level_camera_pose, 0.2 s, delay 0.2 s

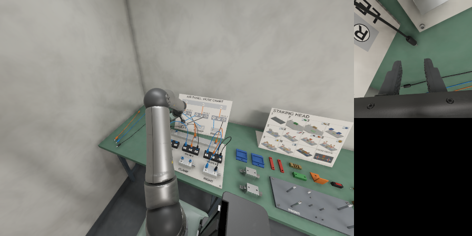R -45 636 751, -32 88 36, -75 0 -66, 33. Base. Head -67 39. Camera 729, 0 63 78, 100 0 0
R489659438468588536425500434033 B500500500 E500500

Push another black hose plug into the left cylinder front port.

R488662438469587539422500437033
